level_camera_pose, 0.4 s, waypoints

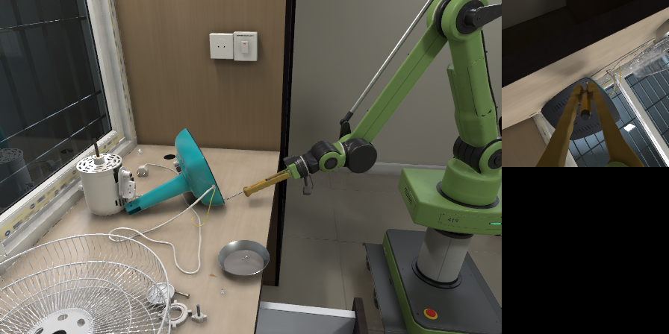R -6 562 925, -91 36 -19, 6 -33 -94, 8. Camera 606, 0 46 89, 100 0 0
R498640481409536481506467406008

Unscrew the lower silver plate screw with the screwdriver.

R499640480409537482476416451000
